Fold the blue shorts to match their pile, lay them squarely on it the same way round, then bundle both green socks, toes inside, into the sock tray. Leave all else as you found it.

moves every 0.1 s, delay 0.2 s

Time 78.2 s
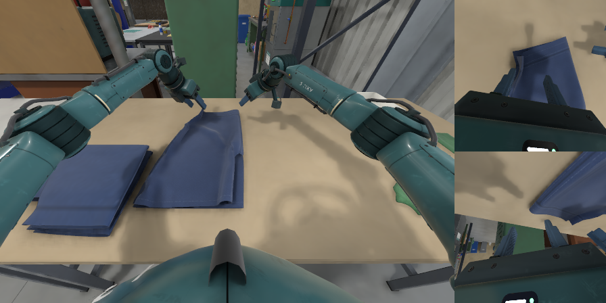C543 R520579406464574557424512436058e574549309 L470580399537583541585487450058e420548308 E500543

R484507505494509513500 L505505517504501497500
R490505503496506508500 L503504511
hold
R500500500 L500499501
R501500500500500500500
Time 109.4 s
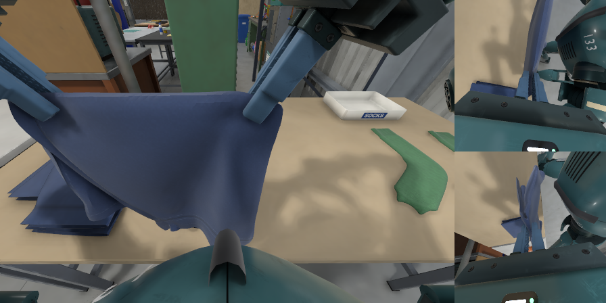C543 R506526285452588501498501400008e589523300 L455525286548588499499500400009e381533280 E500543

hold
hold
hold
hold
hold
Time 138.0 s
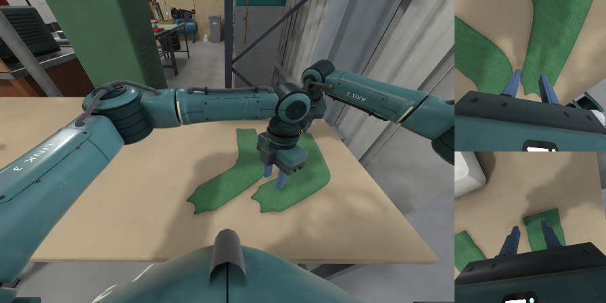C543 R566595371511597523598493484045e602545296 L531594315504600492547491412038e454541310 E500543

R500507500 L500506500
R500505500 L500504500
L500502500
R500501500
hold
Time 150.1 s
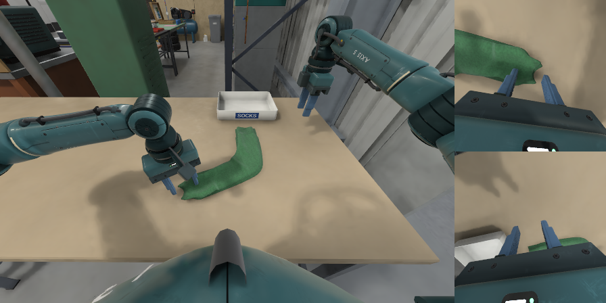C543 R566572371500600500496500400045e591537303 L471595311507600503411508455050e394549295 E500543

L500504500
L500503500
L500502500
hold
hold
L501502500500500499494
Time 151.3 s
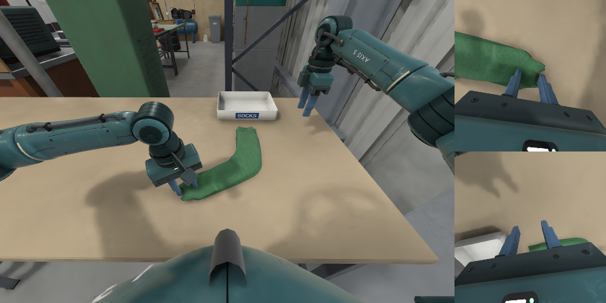C543 R566572371500600500496500400045e591537303 L472598311509600504411509455033e394551294 E500543

L504501502501500497494
L503501502502500496500
L503501502502500496493
L503502502502500496500
L503501502502500496494
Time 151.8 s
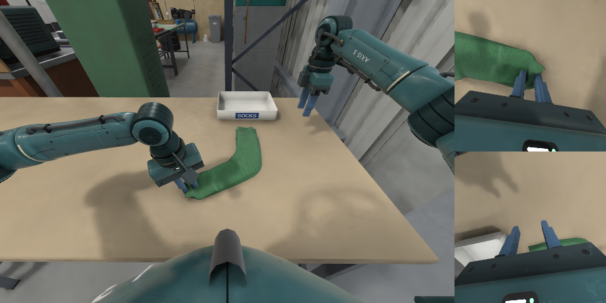C543 R566572371500600500496500400045e591537303 L474598312513599506411515456019e394551294 E500543

L504501502502500497494
L503502501
hold
hold
L501502500499500500490
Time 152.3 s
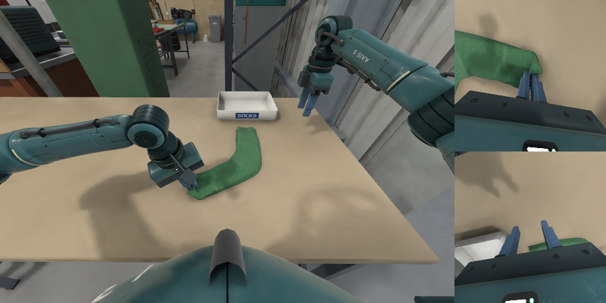C543 R566572371500600500496500400045e591537303 L475598313519598510412521456005e392552293 E500543

hold
hold
L500502500500500500500
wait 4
L501494500499500502500
L502487501497500504500
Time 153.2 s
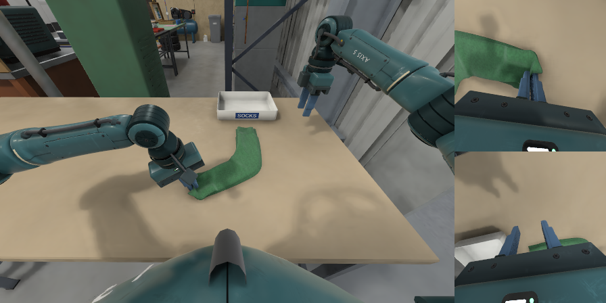C543 R566572371500600500496500400045e591537303 L476598313519598509413521456004e392553293 E500543

L504484502497500506500
L504486503498500506500
L506487503498500505500e514487511
L508488504497500505500
L510489505497500505500
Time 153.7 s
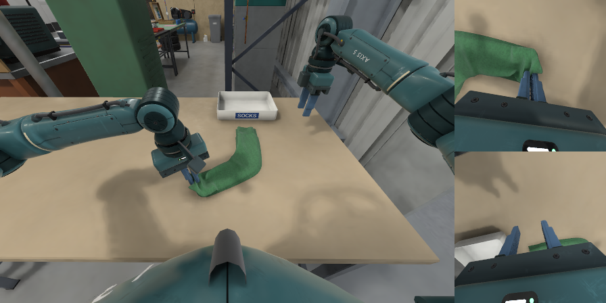C543 R566572371500600500496500400045e591537303 L477591314511599506411512456004e398549297 E500543

L510490505498500504500
L506494503499500503500
hold
L500500500
hold
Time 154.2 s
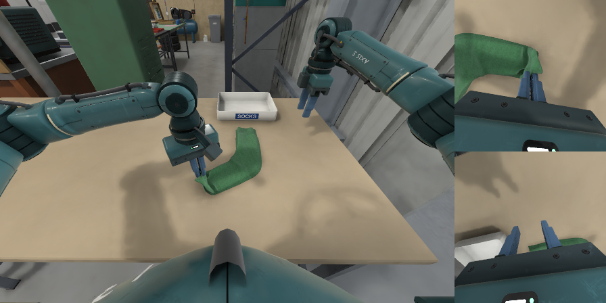C543 R566573371500600500496500400045e591538303 L481587316504600502411504455004e406544303 E500543

hold
L504500502498500503500
L508501504496500507500
L511501505496500509500
L510501504496500509500e527487510
L510501504496500509500e525482508
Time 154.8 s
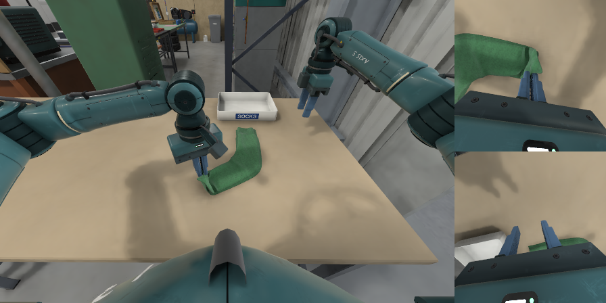C543 R566573371500600500496500400045e591538303 L483587317499600499411499455004e411544305 E500543

L510501505496500509500e527481507
L509502505496500509500e528483506
L509504504496500509500e528488505
L509506504495500509500e528491504
L508506504495500509500e527488502
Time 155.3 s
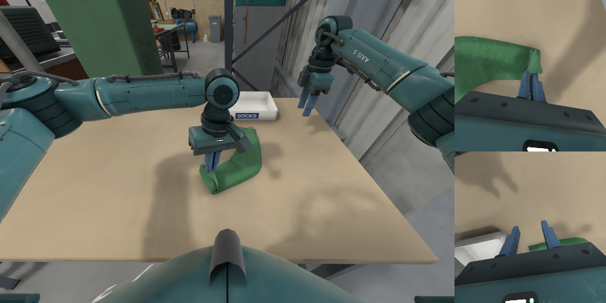C543 R565572371500600500496500400045e591537303 L488588320482598491412480456004e425535309 E500543

L507506504496500509500e528488501
L507507503496501508500e528489500
L507508503495500508500e528491499
L507509503496500509500e530496499
L506509503496500509500e529502499
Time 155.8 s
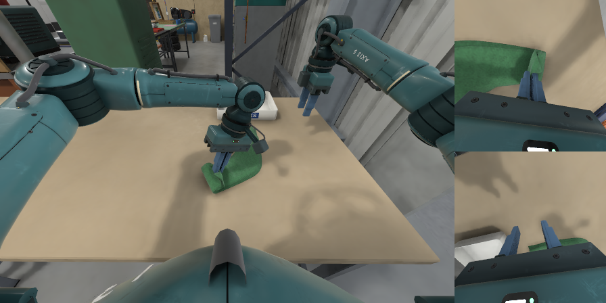C543 R566572371500600500496500400045e591537303 L492590322466593483417462459004e440529310 E500543

L505509502496500508500e526503498
L502506501497500505500
hold
L500500500
hold
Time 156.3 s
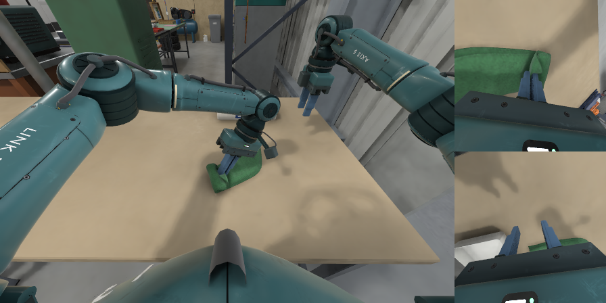C543 R566572371500600500496500400045e590537303 L495594323454585476423448462004e453529309 E500543

hold
hold
L503499502500500501500
L506497503
L508497503500500501500
L508498504499500501500
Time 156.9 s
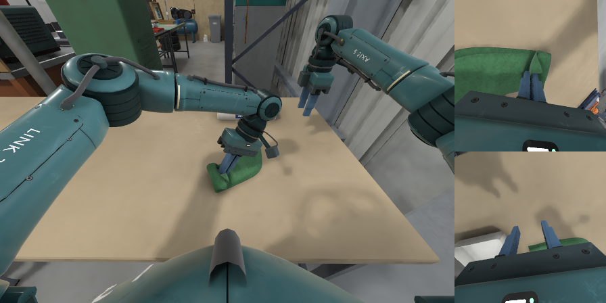C543 R566572371500600500496500400045e591537303 L496594323453585476424447462004e454529309 E500543

L508500504499501502500
L508501504
L508502504500500501500
L507502504500500501500
L507504503500500502500
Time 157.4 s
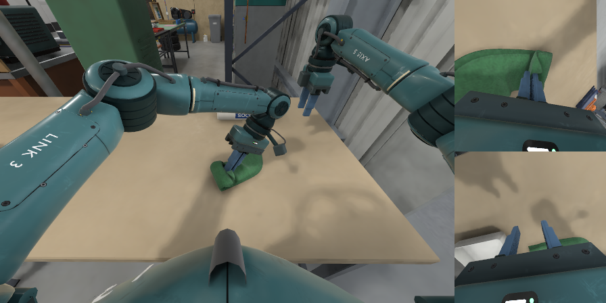C543 R566572371500600500496500400045e590537303 L500594325451584476425445463004e461531308 E500543

L507504503
L504503502
L501501501500500500500
hold
hold
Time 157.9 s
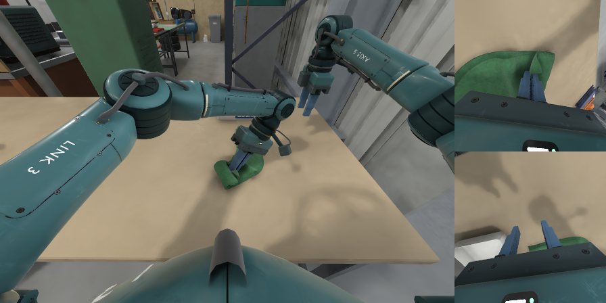C543 R566572371500600500496500400045e591537303 L503595327449583476426444463004e466534307 E500543

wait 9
L497501499
L494502497
L492502496499500500500
L492502496
L492502496
L491502496e492495502
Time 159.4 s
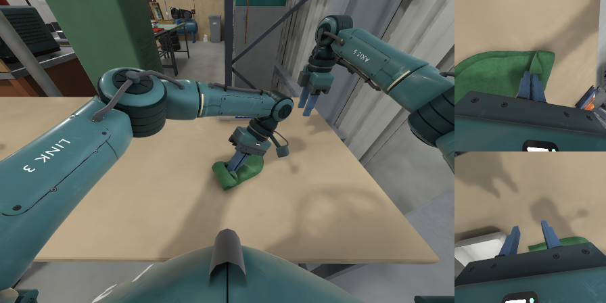C543 R566572371500600500496500400045e591537303 L501595326450583475426444463004e464533308 E500543

L491502496
L492502496
L494502497
hold
hold
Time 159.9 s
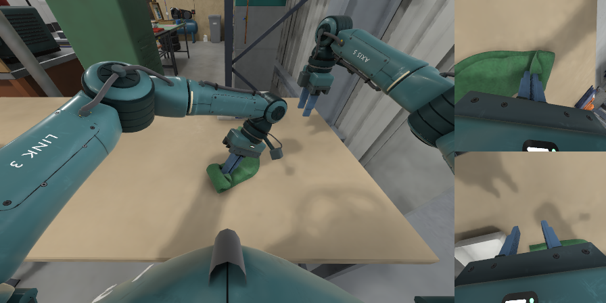C543 R566572371500600500496500400045e591537303 L497596324450583475426444463004e459531309 E500543

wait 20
L498501499500500500510
L497501499500500500512
L497501499
L499502500
L499502500
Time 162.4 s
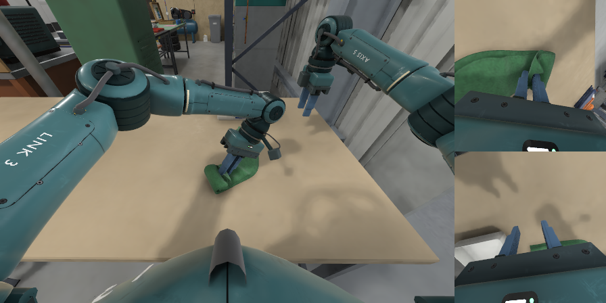C543 R566572371500600500496500400045e591537303 L496595324449583475426444463014e458531309 E500543

L499501500
L502498501
L505493503500500500503
L508488504
L508486504500500500508
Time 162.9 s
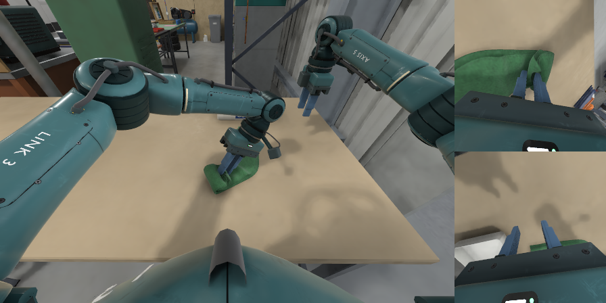C543 R566572371500600500496500400045e591537303 L497594324450583475426444463016e457530309 E500543

L504489502502500496500e497485497
L498492499505500491507e482476498
L494494498506500488500e471477499
L494495497506500487507
L495495497506500488500
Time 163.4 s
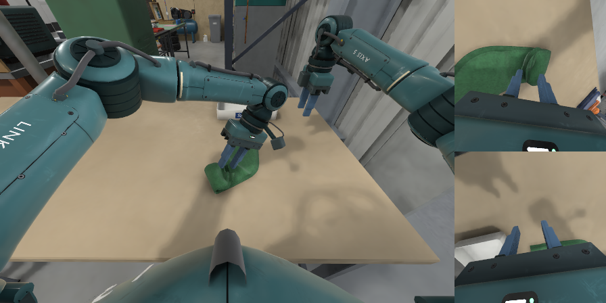C543 R566572371500600500496500400045e591537303 L498588324457588479421452461032e457524308 E500543

L495494497505500488507
L496494498505500488500
L495494498506499488507
L495494498506499488500
L495493498506500488507e470493493
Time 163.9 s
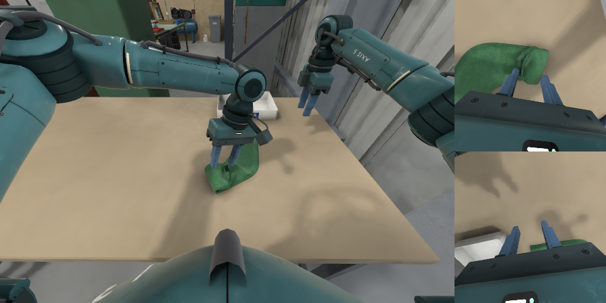C543 R566572371500600500496500400045e591537303 L496585323478597489413475457050e440518307 E500543

L495493498506500488500
L495494498505500489500
L497496498503500493500
hold
hold
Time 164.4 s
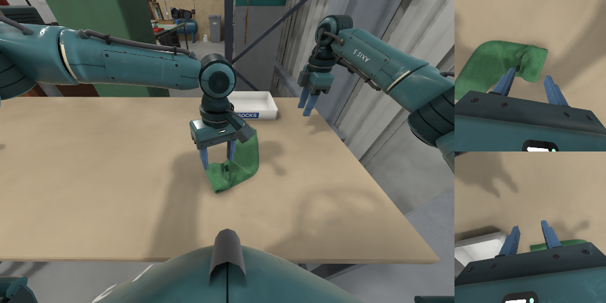C543 R566572371500600500496500400045e591537303 L493582322499600499410499455060e423515304 E500543

hold
L497508498500500499497
L494515495501501498493
L492518493501501498500
L492517493501501498497
